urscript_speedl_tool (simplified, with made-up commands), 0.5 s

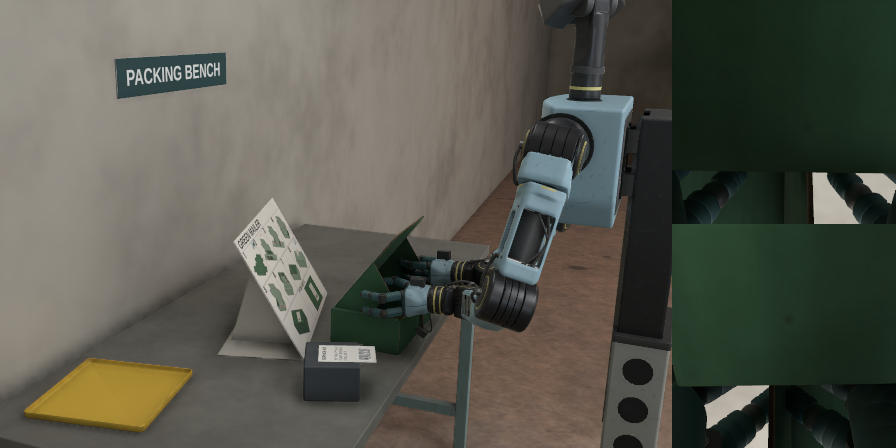R 178 588 1784, -88 8 47, -48 -6 -87, 0, tips 19 -10 130, 19 3 130, -19 7 130, -19 -7 130. L 89 588 1586, -94 7 34, -34 6 -94, 53, tips 19 37 130, 19 -32 131, -19 -32 131, -19 36 130. Base. Camera 1493, 0 26 97, 100 -2 0

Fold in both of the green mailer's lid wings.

right: speedl(in_tool([-0.001, 0.000, -0.001, -0.01, -0.01, 0.01]), a=5)
right: rq_move(255)
right: set_thumb([0.000, 0.000, 0.000])
right: set_index([0.000, 0.000, 0.000])
right: set_middle([0.000, 0.000, 0.000])
right: set_ring([0.000, 0.000, 0.000])
left: speedl(in_tool([-0.011, 0.051, -0.121, 0.09, 0.10, 0.04]), a=5)
left: rq_move(136)
left: set_thumb([0.000, -0.002, 0.000])
left: set_index([0.000, 0.000, 0.000])
left: set_middle([0.000, -0.002, 0.002])
left: set_ring([0.000, 0.000, 0.000])
set_base([0.000, 0.000, 0.000])
